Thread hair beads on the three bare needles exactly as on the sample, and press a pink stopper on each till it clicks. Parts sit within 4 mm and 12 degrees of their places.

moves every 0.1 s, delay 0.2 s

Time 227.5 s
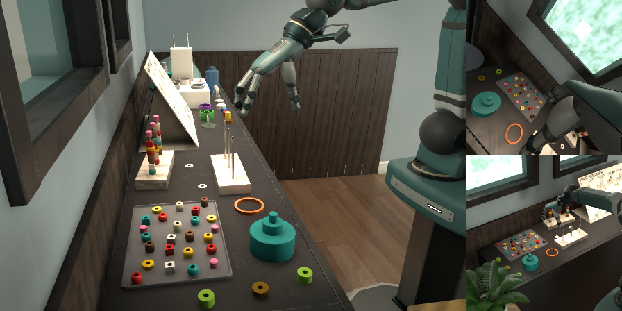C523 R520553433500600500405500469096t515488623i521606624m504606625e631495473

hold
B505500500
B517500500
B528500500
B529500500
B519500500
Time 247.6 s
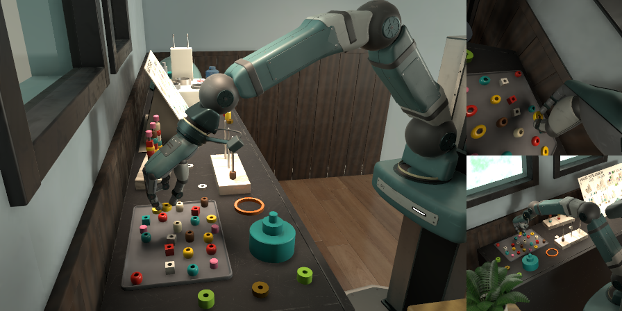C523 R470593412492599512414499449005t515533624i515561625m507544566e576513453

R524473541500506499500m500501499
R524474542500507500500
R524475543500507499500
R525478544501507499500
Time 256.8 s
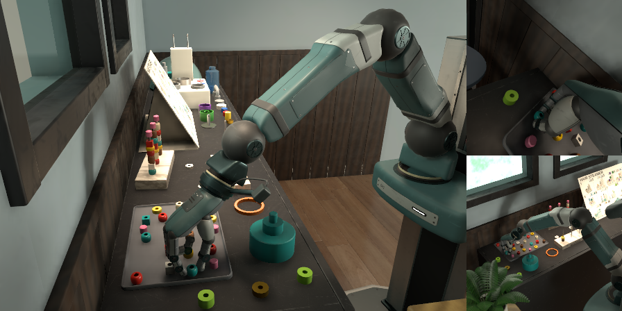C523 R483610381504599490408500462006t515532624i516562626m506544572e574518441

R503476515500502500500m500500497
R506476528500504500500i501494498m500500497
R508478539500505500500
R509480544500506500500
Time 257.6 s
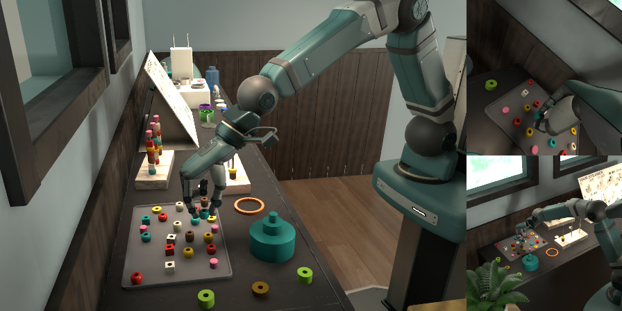C523 R488593404502599489404499473006t515532625i516562626m506544566e586506453

R510482548500508499500i502489497m500501498
R509482548500508500500t501511497i502488497m500500498
R509481548501509500500
R509481549501509499500i501488496
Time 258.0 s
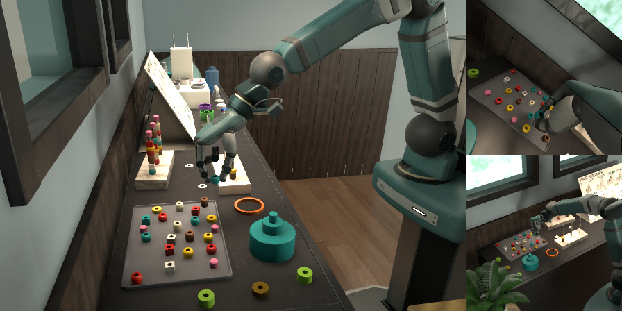C523 R493585425501599489401499485006t515533624i516562626m507545564e597500462

R509481549501509499500
R509482548500510500500
R509483547500510500500
R508485544501509499500
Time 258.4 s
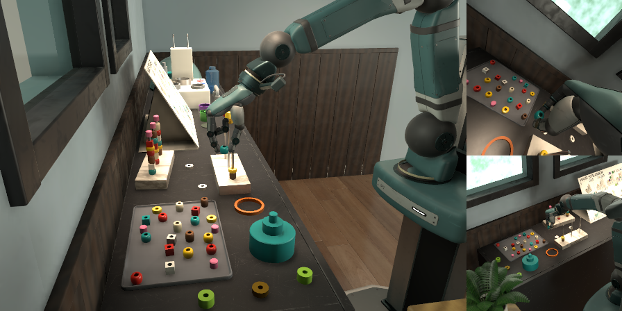C523 R497577445500599489400500498006t515533625i515562626m507545563e607497467

R505494534501507499500
R503502523501504500500
R502503512501502500500t501510497i502491497
Rt501507498i501494498
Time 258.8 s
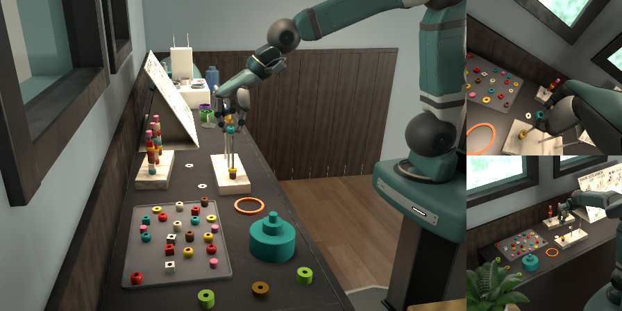C523 R500572461499599489401500510006t515533625i515562626m507545563e615495470

Rt501506499i501495499m500500502
R499500501
Rm500499503
hold
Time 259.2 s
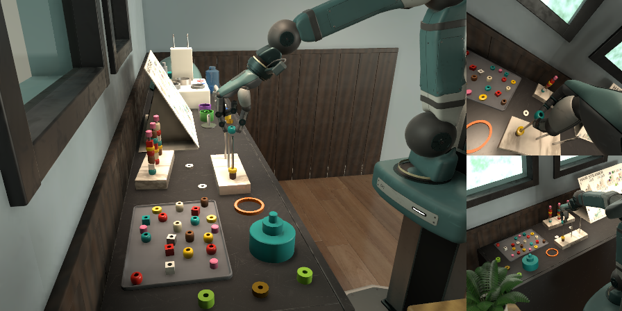C523 R501573463499599490401500511007t515532625i516563626m507545564e615495470

R500501501
R501504501
R502507501500501500500
R501508501
R500510501
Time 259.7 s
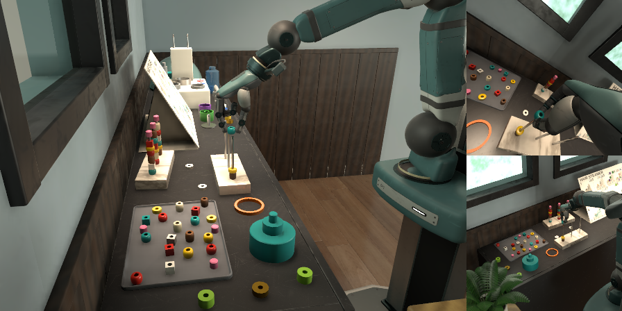C523 R501573463499599490401500511006t515533625i516563626m507544566e615495470

R500513500
R500518500
R500523500
R500526500
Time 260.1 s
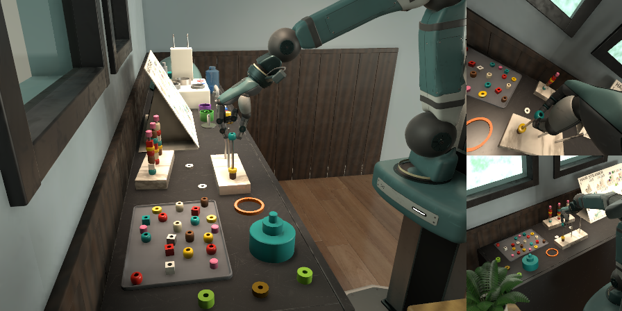C523 R501578463499599490401500512006t515532625i516563626m507544566e614495470

R500528500
R500526500500500500500
R500523500
R500516500t500503499i500497499
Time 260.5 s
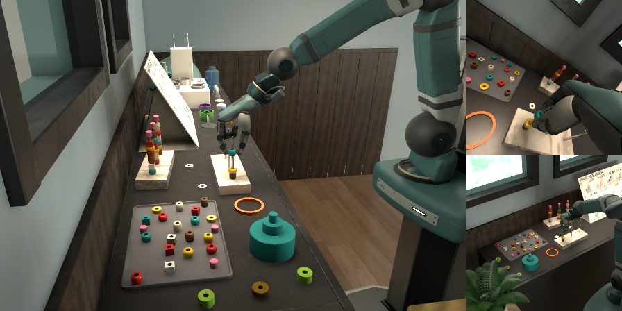C523 R501589463499599490401500512006t515532625i516563626m507544566e609496470

Rt500501500i500501500
Rt500498500i500502500
Rt500496500i500504500
R500500500t500493500i500505500m500500502
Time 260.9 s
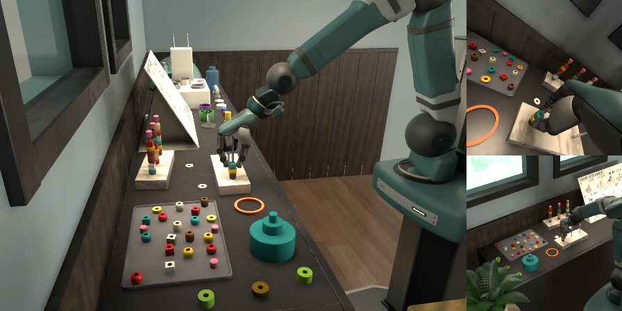C523 R501596463499599490401500512007t515532625i515564626m507544566e605497470

Rt500496500i500502500m500499503
Rt500498499m500498504
Rt500501499m500499504
Ri500499499m500500502
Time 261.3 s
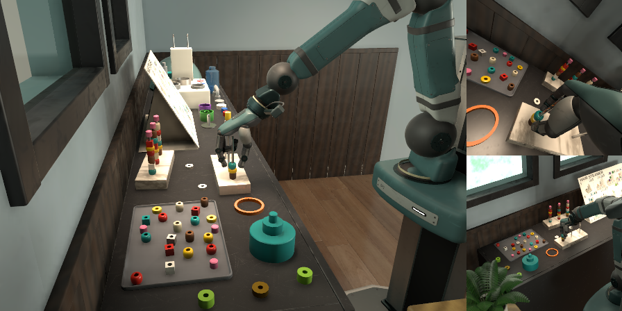C523 R501596463499599490401500512015t515526625i516568626m507543568e605497470

Rm500500502
Rm500500502
Rm500501502
hold
R500493500m500501501
R500480500
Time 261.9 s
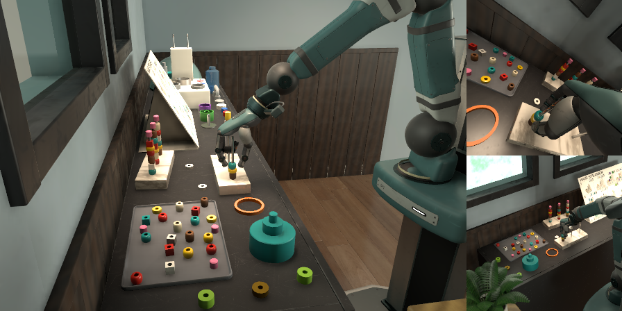C523 R501596463499599490401500512013t515527624i516567625m507542573e605497470

R500468501
R500461501
R498460495500499500500t500502500i500499500
R495466486500497500500t500506499i500495499m500500499
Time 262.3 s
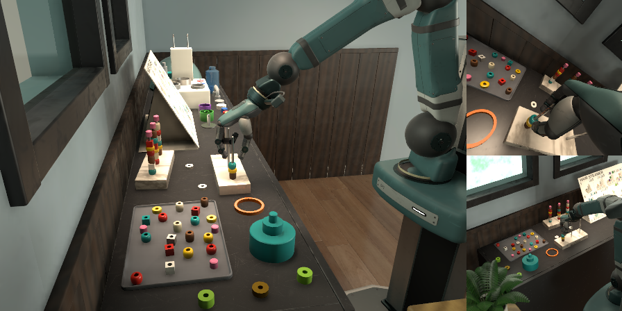C523 R501588463499599490401500512013t515527624i516567625m507543574e609496470

R490480473500495500500t500501500i500499500m499500501
R486499460499492500500t500504499i500496499m500500499
R483512452499491500500t500499500i500501500m500500501
R482516449499491500500t500503499i500497499m500500499
